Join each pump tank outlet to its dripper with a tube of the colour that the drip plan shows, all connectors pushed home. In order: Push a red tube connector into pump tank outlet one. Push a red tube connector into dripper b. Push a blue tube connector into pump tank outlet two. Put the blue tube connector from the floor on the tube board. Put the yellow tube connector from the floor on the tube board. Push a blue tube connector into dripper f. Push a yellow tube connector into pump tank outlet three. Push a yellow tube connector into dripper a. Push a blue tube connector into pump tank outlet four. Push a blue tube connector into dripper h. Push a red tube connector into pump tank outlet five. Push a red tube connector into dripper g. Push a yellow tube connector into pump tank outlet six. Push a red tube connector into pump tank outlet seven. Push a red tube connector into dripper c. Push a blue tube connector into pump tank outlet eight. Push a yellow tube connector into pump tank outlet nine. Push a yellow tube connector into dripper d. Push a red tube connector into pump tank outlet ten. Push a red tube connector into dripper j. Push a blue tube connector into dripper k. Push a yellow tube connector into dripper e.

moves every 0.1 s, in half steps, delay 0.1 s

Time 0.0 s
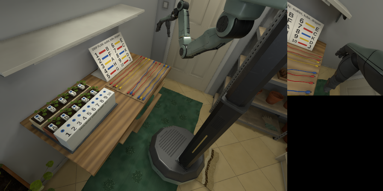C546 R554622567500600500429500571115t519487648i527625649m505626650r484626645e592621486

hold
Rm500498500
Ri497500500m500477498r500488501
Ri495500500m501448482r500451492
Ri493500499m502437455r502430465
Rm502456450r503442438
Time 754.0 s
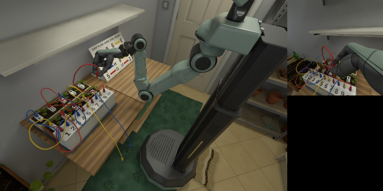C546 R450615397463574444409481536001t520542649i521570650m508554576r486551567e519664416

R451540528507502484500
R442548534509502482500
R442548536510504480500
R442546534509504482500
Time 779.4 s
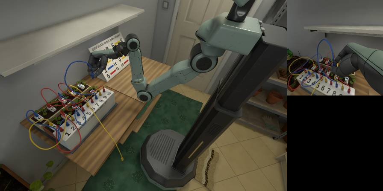C546 R443620402466580450409486539000t520544648i521571650m508554576r487552568e518663415

R482536573503502487500
R475536568505502487500
R467536566505500485500
R459538561505500485500
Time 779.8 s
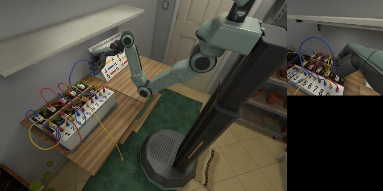C546 R438629418476584452408496539000t520544648i521571650m508554576r487552568e517661423

R452540557506500489500
R447540552
R444540548502502500500
R444538546
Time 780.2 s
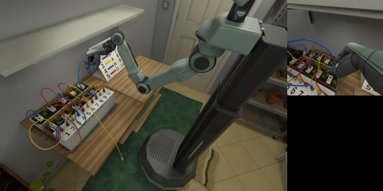C546 R427638430481586453407500538000t520544648i521571650m508554576r487552568e516658427

R444538546
R446540544
R447542541
R450542537
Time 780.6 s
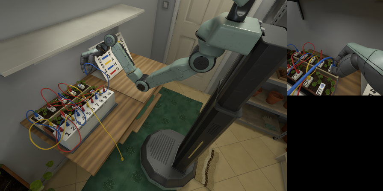C546 R415647440481586453407501538000t520544648i521571650m508554576r487552568e514655430

R451544532
R455546528
R460542524
R476526513t503513496r500500499
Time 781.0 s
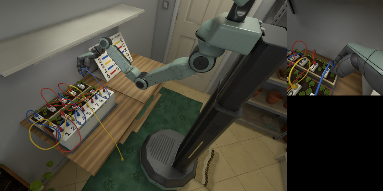C546 R405657447481586453408500538000t520544648i521571650m508554576r487552568e512652432

hold
hold
hold
R497502496
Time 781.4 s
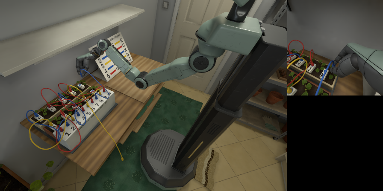C546 R404658447480587454408500539000t520543649i521571650m508554576r487552567e512652432

R488508472498502498500
R479516447495502497500
R482530453495500497500
R490540473
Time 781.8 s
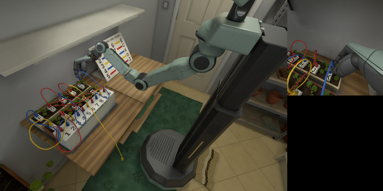C546 R401662439482586452408502539000t520543649i521571650m508554576r487552567e511653428

R496532493
R500516500
R500506500
hold
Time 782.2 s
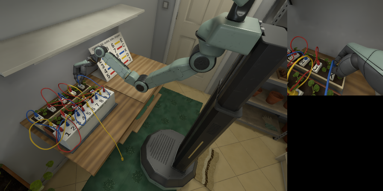C546 R400667438481585451408502539000t520543649i521571650m508554576r487552567e512655427

hold
hold
R503506504
R503512505
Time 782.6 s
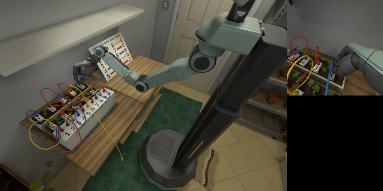C546 R401667438481586452408502539000t520543649i521571650m508554576r487552567e513655427

R503510504
hold
hold
hold
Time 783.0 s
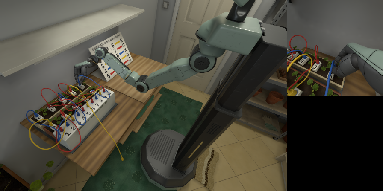C546 R401668438481585452408502539000t521543649i521571650m508554576r487552567e513656427

R500504500t502517494i503484494
R500506500500500498500t502518494i503483494
R500508500t502519494i503483494
R500510500
hold
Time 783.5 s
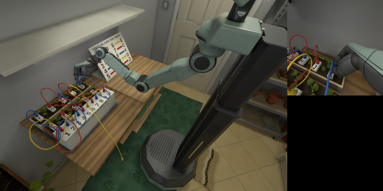C546 R401668438482585451408502539000t521544649i522571650m508554576r487552567e513655427

hold
R500500500t501517494i502484494
R498490500
R498490498500500500500t501515495i502485495
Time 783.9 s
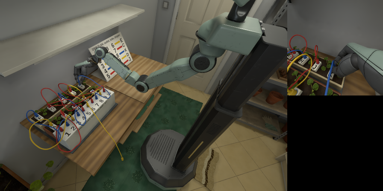C546 R401668439482585451408503539000t520544649i522571650m508554576r487552567e513655427

R500492498i502486495
R500496500t502514495
R498498500
R498504500
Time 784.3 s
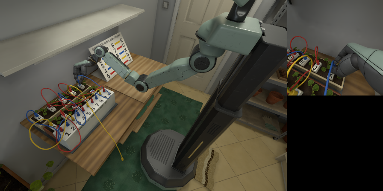C546 R401667438482585451408503539000t520543649i522571650m508554576r487552567e512655427

R498506500i502487496
R500508500
R500510500
R500508500
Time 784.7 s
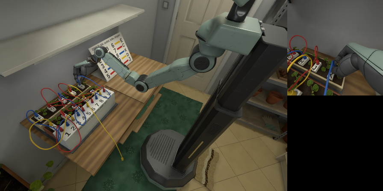C546 R400668438482585451408503539000t520544648i521571650m508554576r487552567e513655427

hold
hold
R500496500
R500488500
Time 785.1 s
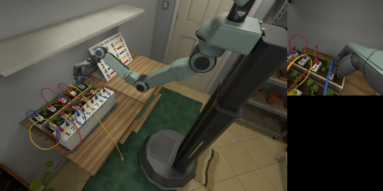C546 R400668438482585451408503539000t520544648i521571650m508554576r487552567e512655427

R500488500
hold
R502498498
R501500496
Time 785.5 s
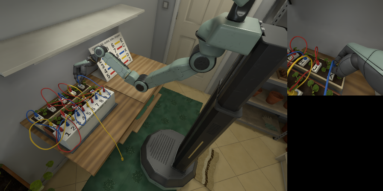C546 R400666438482585451408503539000t520544648i521571650m508554576r487552567e512655427

R501504496
R500506498
R500510500
R500512500
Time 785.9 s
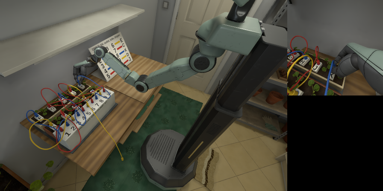C546 R400668438482586451408503539000t520544648i521571650m508554576r487552567e513655427

hold
Rt501513496
hold
hold
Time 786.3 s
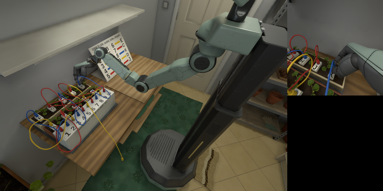C546 R400668438482585451408503539000t520544648i522571650m508554576r487552567e513655427

R502504500t502517494i503483494
R502506500t502518494i503482494
R500508500
R500510500500500498500
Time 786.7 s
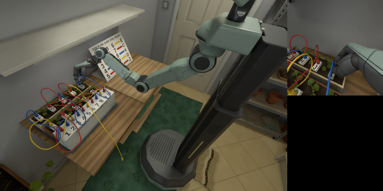C546 R401669438481585451408502539000t520544648i522571650m508554576r487552567e513656427

hold
hold
R500510500t504529488i505472487m500500501r500500501
R502512500t506542479i508460478
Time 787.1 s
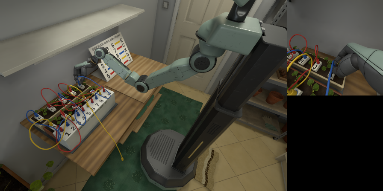C546 R400669438482585451408503539000t520544648i521570650m508554576r487552567e513656427

R502520500t506543478i509459477
R502528500499500496500m500500499
R504538499499500494500
R504550499498500492500r500500499
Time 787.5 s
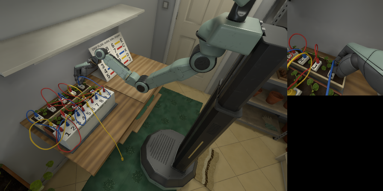C546 R401671438482585451408503539000t521545648i522570650m508554576r487552568e513656427

R504550497
R504538497
R502522498502500498500
R500506498502500500500
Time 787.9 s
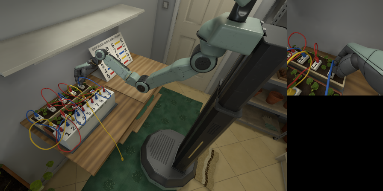C546 R401672438482585451408503539000t522544648i522570649m508554576r487552567e514656427

R500504498
R500504498
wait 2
R500498500500500500500t504538481i507464481
R498494500t503535484i506468484
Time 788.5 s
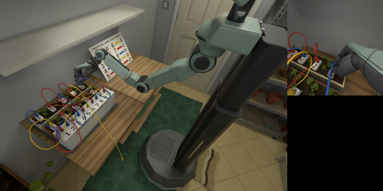C546 R401671438482585451408503539000t521544648i522570649m508554576r487552567e514656426

R498492500t504532486i506470486
Rt504530487i505472488
Rt504529488i505473488
Rt504528489i505474489
Rt502521492i503481492
R500496500t501507498i501493498
R500498502t501500500i500501500
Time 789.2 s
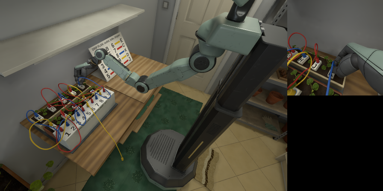C546 R400671438482585451408503539001t520543649i521571650m508554576r487552567e514656426

Rt501500500
R502500500t500500499i500501500
Rt500500499
Rt500498500i499503500
Rt500493500i499506500m500500502r500498504
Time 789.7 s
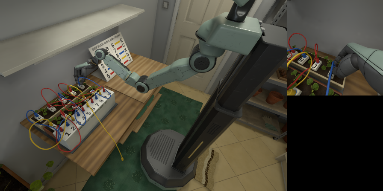C546 R401671438482585451408503539003t520541648i521573650m508554576r487552567e514656426

Rt500494500i499506500m500499509r500498506
Ri500503500m500499506r500499507
R501498504t500499500i500499500m500497506r500499507
R511482524m500498505r500499506
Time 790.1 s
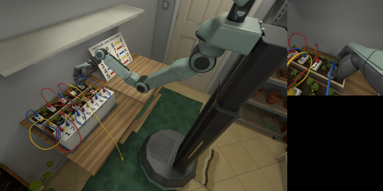C546 R401671438482585451408503539011t520535648i521579650m508553582r487550574e514656426

R521460543r500499504
R526436546t500501500
R532420536500504502500m499501502r500500501
R543418512502510502500
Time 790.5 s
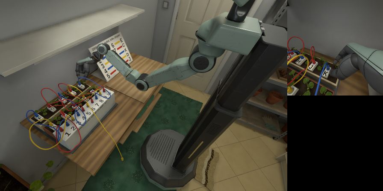C546 R405660446481585452408502540009t520535649i521577650m509551587r487549579e513654432

R556424486504514499500t500498500i500502500
R564436462504518499500t500497500i500503500m500501502
R566450444502520500500
R563466428502520500500m500501501
